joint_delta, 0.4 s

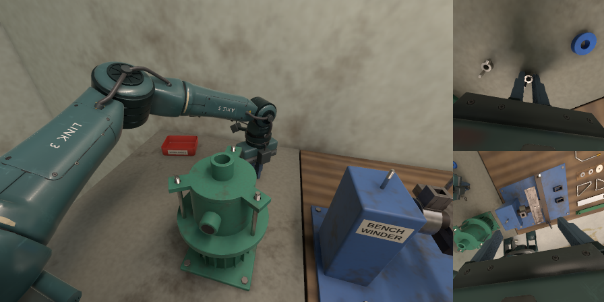R joints 152 29 -123 76 -41 107 -142, 422 -201 382, 0 0 -100, 0 -100 0, 110. L joints 104 17 -121 67 -67 71 -87, 568 119 15, 1 0 -100, 76 -65 0, 16. Torso joints 293. Base. Head 21 34. Camera 111 32 419, 77 30 -56, 36 -93 0

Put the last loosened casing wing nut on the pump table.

R500500500499500501500500 L499501498504498496503518 B500500500
